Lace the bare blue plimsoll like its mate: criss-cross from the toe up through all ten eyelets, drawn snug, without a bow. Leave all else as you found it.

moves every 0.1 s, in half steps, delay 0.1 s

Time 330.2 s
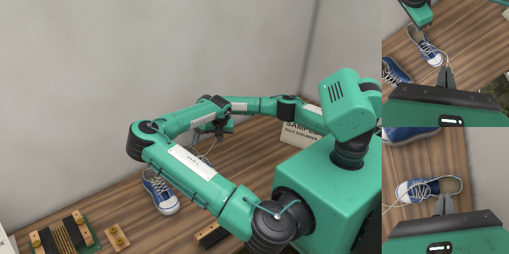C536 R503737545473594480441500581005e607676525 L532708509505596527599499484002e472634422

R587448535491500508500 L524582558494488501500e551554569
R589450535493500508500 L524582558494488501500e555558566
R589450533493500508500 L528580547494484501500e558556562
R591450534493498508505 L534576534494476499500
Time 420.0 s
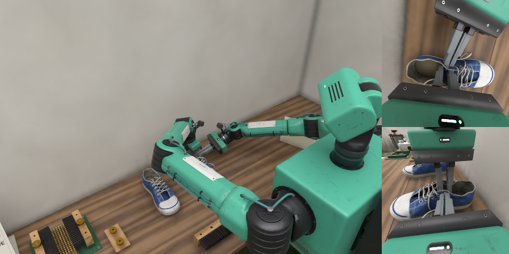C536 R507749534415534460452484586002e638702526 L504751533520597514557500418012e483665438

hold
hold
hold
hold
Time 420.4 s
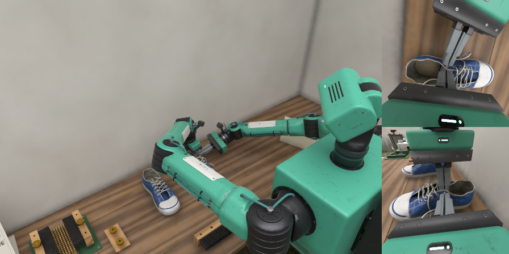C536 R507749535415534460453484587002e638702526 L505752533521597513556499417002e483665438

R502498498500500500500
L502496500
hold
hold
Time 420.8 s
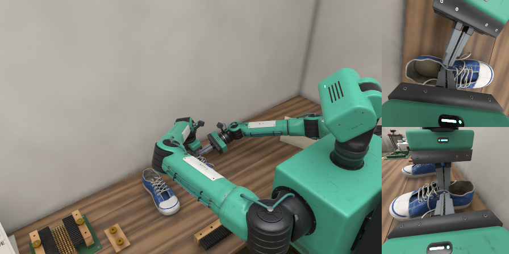C536 R507749535415534460453484587002e638702526 L505752533521597513557499418002e483665438

R502498498
hold
hold
hold
R500498498500500500510
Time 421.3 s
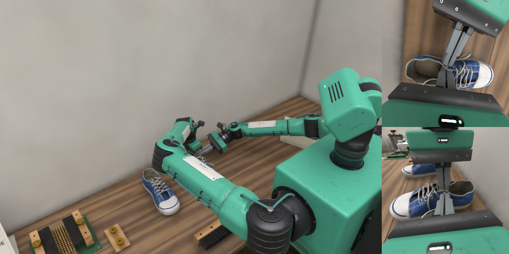C536 R507749535415534460453484587002e638702526 L505751533520597513557499418002e483665438

hold
hold
R501498496
R504496499502498498500 L499498496498500502500
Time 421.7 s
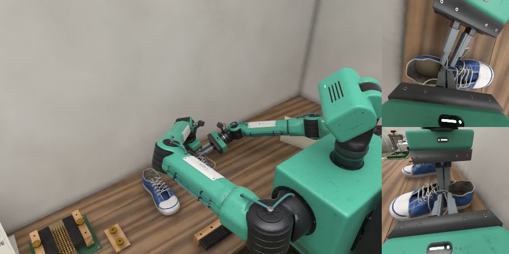C536 R507749535415534460453484587012e638702526 L505751534520597514557500418002e483665438

R520488508504496491500 L494498493494500511500
R537480521508494482500 L492498489488500519500
R551478530509492474500 L492498489484500522500
R553478540506492468497 L490500490484500524500
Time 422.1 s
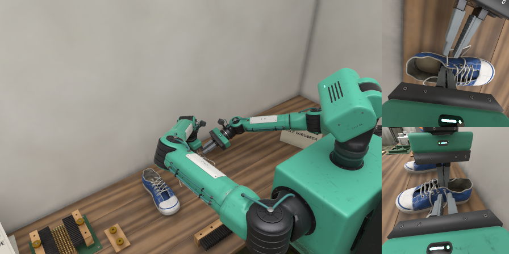C536 R513746538420544459448485584012e640697529 L503751533511599508557500418002e486663440

R533480542505494464500 L487500488484500524500
R511480541505496464500 L488498490486500519500
R487480535506498468500 L486496503
R475484528505500476500 L486492511500500500500
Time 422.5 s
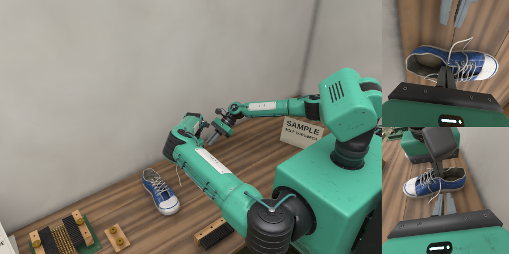C536 R519742548436564458443497582008e637682533 L501752531496600497557500418002e493661446

R480490512501500487500 L492478510506500491500
R494494501501500496503 L495466503512500487500
R502496498502500500503 L496462501510500490500
R502496498500500500496 L498468498505500493500
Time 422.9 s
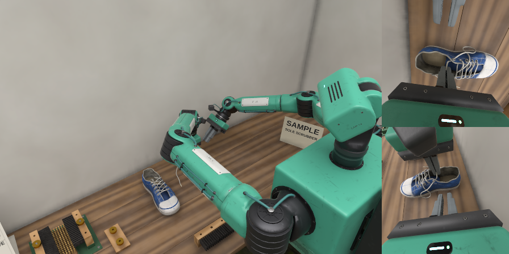C536 R515741551441570459442500582011e628677533 L499747534502600502557501418002e491660445

L500482498
L500494498502500498500
hold
hold
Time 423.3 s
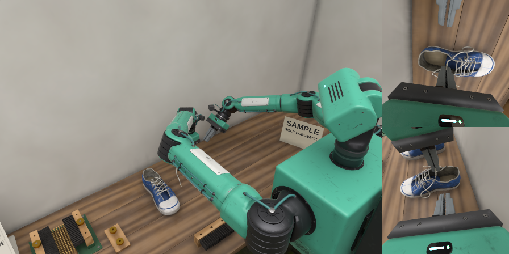C536 R516741551441569458443501582004e628677533 L499744534505600503557500418002e489659443

hold
hold
hold
hold
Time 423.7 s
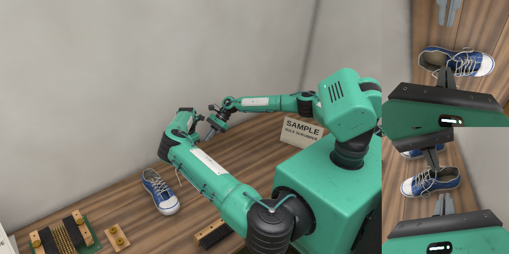C536 R516741551441569458443501582004e628677533 L499744534505600503557500418002e489659443

hold
hold
hold
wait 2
R485494487508500490500 L510488478502494498500
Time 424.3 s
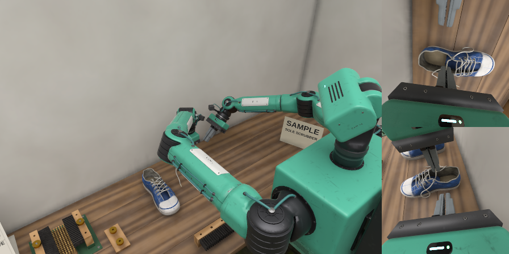C536 R516741551441569458443501582004e628677533 L499744534505600503557500418002e489659443

R471490479514500481500 L521480455503486495500
R459484472519500476500 L530468430507480492500
R460488474521500471500e422448479 L540462416508476490500e440446439
R460490474521500471500 L542454418508474490500e450440439
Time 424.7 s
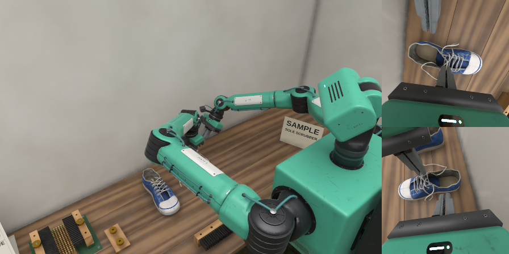C536 R509740547453581466442500582004e621671532 L504739523508599508566501425002e480652435

R460498474521500471500 L538452429506474491500e462448445
R464522475519502474500 L529452455505480493500e475466460
R466544474518502478500 L518450480505486495500e486474474
R473562479514500481500 L509450496505490495500e495478487
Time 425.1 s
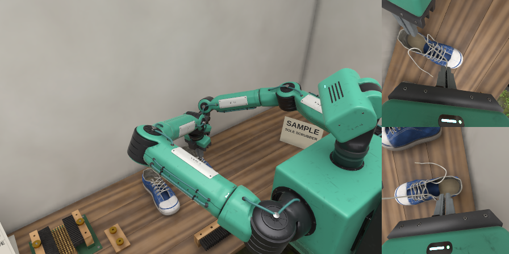C536 R500743542471593479443500582004e603662525 L511729511512598515578500437002e471640423

R478566482511500485500 L506452501504492497500
R487558486507500492500 L506452501504492497500
R496546493504500497500 L508452498504490497500
R502538498 L512444491505484497500
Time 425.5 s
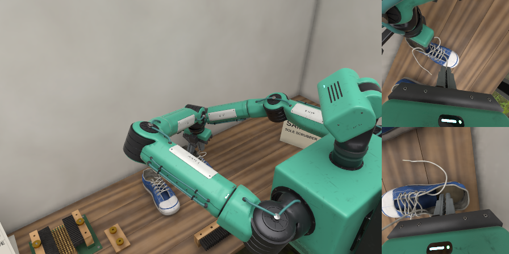C536 R496756539480597485443500582004e590669516 L511719511513597519582500443002e470634419

R504532497 L519436484507476496500
R504516497 L521438475509470496500
L524442468511468494500
L521450471509470494500
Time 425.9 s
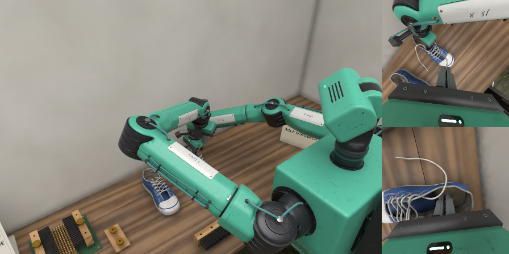C536 R496761539480597486443500582004e588674514 L515706507512595527591500459002e469625413

L516462478505476497500
L510478488504486499500
L505492495
hold
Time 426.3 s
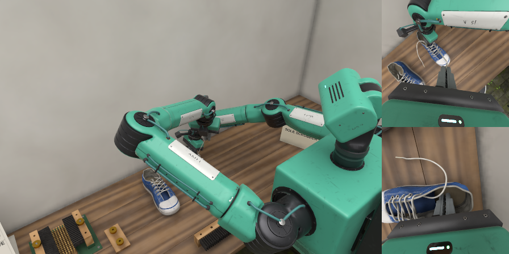C536 R496761539480597486443500582004e588674513 L518699503509594533596500473002e469617407

hold
R504504497500500500500
hold
L502498502
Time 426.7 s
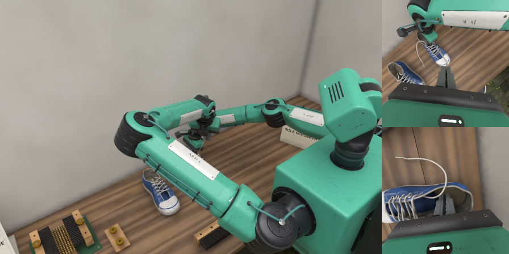C536 R496761539480597486443500582004e588674513 L518699503509594533596500473002e469617407

hold
hold
hold
R502480498 L508518511500496500500e511504522
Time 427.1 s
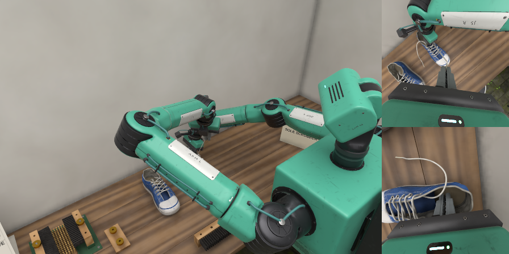C536 R496761539480597486443500582004e588674513 L518699503509594533596500473002e469617408

R504452499 L517542525498492500500
R513418505497500505500 L529564539498490500500
R527402511492500510500 L535580548498488500500
R541400518490500512500 L537588551498486500500
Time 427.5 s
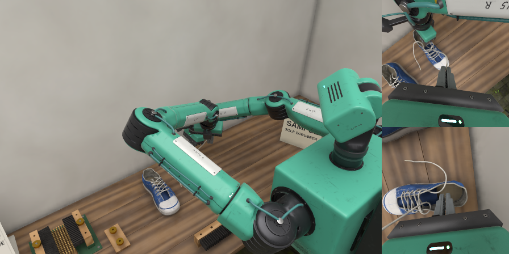C536 R497749540478596485443500582004e591668517 L522710510508594532598499479002e473620416

R554408524490500512504 L537590551498486500500
R569424527492500512500 L535588550498486502500e551552577
R582440530492500510504e594466540 L535588550498484502500e556556574
R590448532492500510500 L537588550498484500500e555566568
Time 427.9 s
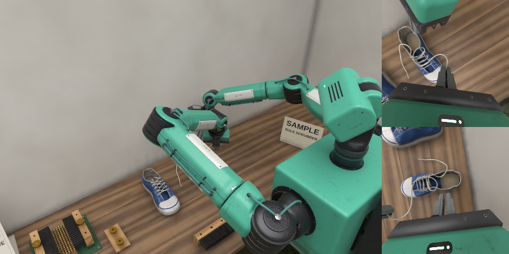C536 R510732546470593479443500582009e610656528 L529730521504595530599500490002e483630433

R590448532494498509500 L535586548498484500500e556570562
R590450532493498508500 L528568537498478500500
R590452530493500508504 L524550526498470500500
R590450530493500508500 L519532512500464498500
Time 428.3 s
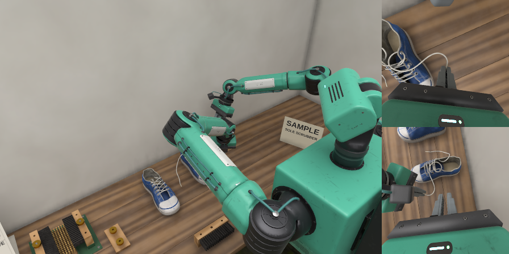C536 R529721553463589474443500582013e632650535 L537747531499596528600499505002e495643446

R588450531495500507503 L515518501500462498500e526522519
R588450531495500507500 L512512498500464498500e519518512
R588450531493500508500 L509510496498464498500e517524513
R586452531493498508500 L511508496498464500500e519522512
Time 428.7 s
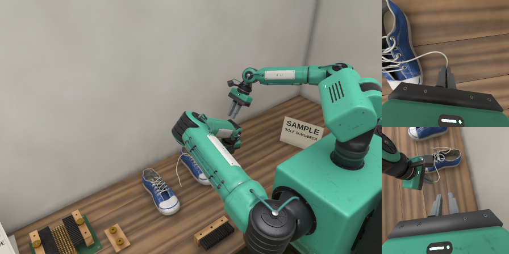C536 R549710560458586471443499582016e654648536 L540752532493596526595498533002e502647450

R584454530493498508503 L511508496498462500500e517528511
R568462523495500505500 L511508496500462498500e517526511
R546472515496500503500 L511508496500464498500e512536510
R522484506 L511508496498464498500e509542506
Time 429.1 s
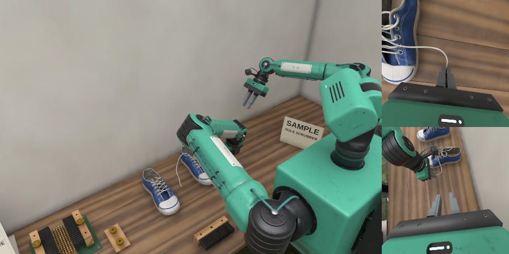C536 R566702567453582467443500582019e669647534 L543754532486597522581498558002e505651453

R506494499500500500500 L509510496498462498500
L511510496500462498500
L513508495500464498500
Re494502501 L513508495498464498500e518536507
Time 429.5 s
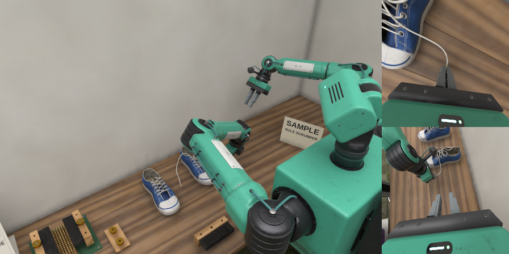C536 R568700568453582467443500582019e671647534 L545757531482597516561498579002e508657454

L511508496498464498500e516544507
L511510496498464500500
L513510495500464500500
L517512494500464498500
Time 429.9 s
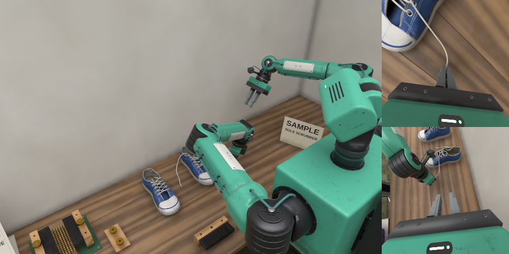C536 R568701568453582467443500582019e671647534 L548759531479597509538500593002e512663456

L523518493500468498500
L523522493500480500500
R500498498 L523524493500492500500e524534505
L515514493e510528500
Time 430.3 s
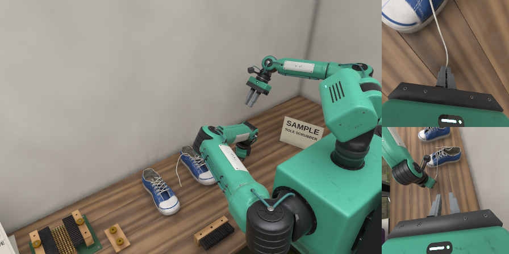C536 R568701568453582467443500582019e671647534 L553764530479598504519500598002e517667458

L503504495500500500514
hold
hold
L500496498
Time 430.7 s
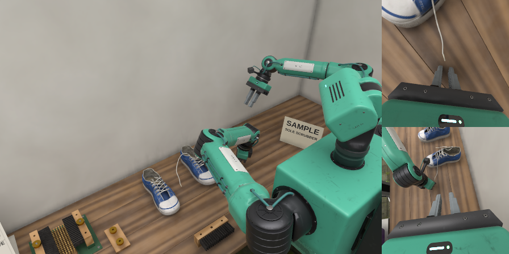C536 R568701568453582467443500582019e671647534 L554765530479598504518500598016e518670458

hold
hold
hold
hold
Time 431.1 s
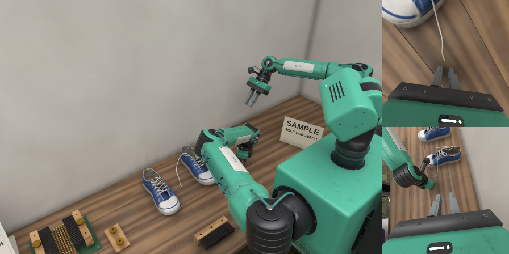C536 R568701568453582467443500582019e671647534 L554765530479598504518500598016e518670458

hold
L497498496
hold
hold
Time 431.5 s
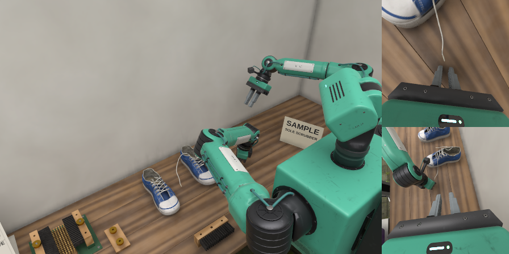C536 R568701568453582467443500582019e671647534 L554765530479598504518500598016e518670458

L499496496
hold
L499494496500500500503
L499476496
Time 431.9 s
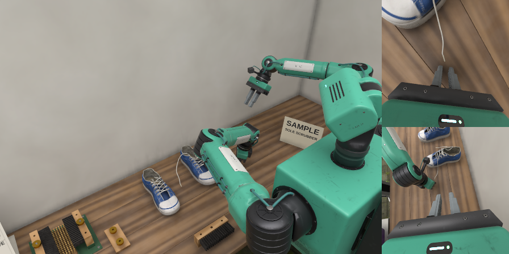C536 R568701568453582467443500582019e671647534 L554765530479598504518500598016e518670457

L497452495500502500503
L487430484500508498500
R498498492500500500507 L472418471500516498500
R490508480500504500500 L452430455500524500500
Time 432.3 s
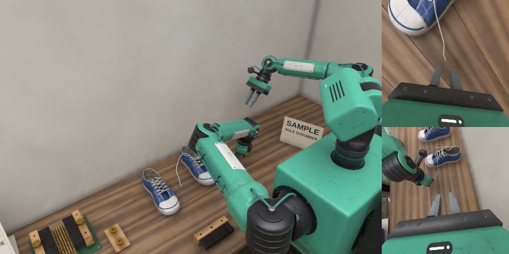C536 R568701568453582467443500582019e671647534 L552754528479598505522500597022e513663456

R480522463500506502518 L439448441500532500500
R471540447500510502500 L432460437500536500500
R464550434498512502513e502508500 L432462439500536500500
R462554426498514502500 L434464440498534498500
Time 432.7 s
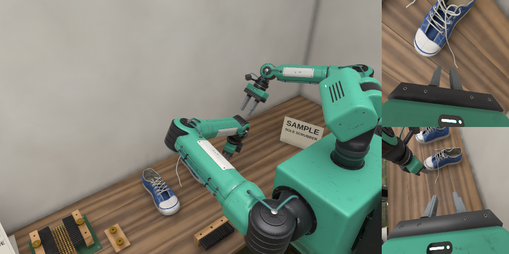C536 R563707559451581469447500585048e673649534 L538743516481598510545499589022e495651447

R460554425498514502510 L435466442498536498503e432466439
R460560427499512504500 L436470450498534498500
R463564432499512504506 L440476459495534497504
R469572441498510502500 L442482469493534495500
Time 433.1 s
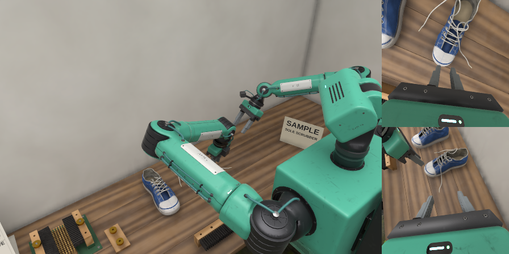C536 R554721543446580474456500590068e671651534 L524736505485598513567500574028e479643433

R473582448498508502500 L444484475491532494504
R479588457500506500500e465532507 L443490483489532494500
R482592465500504500500e458534507 L444494487489534494505
R485594468e458542505 L447498491489532494500
